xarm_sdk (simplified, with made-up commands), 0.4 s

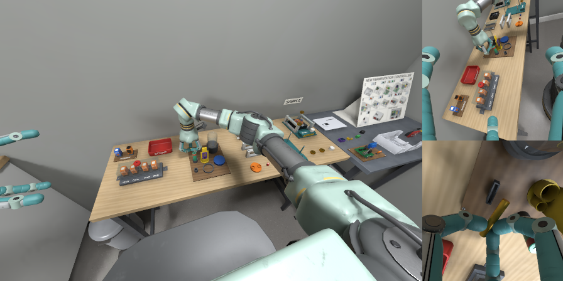R 596 -78 41, 0 0 -100, -99 17 0, 6, tips 0 -16 133, 7 5 132, -7 4 132. L 378 277 323, 33 -85 -42, -91 -41 9, 142, tips 0 82 147, 71 -41 147, -71 -41 147. Base. Camera 104 -23 581, 68 -23 -70, -31 -95 0
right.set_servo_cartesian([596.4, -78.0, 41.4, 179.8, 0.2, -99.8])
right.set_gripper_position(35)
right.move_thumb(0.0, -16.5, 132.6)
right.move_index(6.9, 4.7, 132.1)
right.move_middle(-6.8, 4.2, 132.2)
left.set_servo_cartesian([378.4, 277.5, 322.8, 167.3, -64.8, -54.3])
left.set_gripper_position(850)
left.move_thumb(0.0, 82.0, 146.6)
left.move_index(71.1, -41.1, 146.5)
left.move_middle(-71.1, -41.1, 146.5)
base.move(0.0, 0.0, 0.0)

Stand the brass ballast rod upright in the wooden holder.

right.set_servo_cartesian([595.1, -77.8, 88.8, 179.8, 0.2, -99.8])
right.set_gripper_position(0)
right.move_thumb(0.0, -12.3, 130.6)
right.move_index(2.5, 1.3, 128.7)
right.move_middle(-1.7, 1.2, 128.8)
left.set_servo_cartesian([378.4, 277.5, 322.8, 167.4, -64.8, -54.5])
base.move(0.0, -0.1, 0.0)
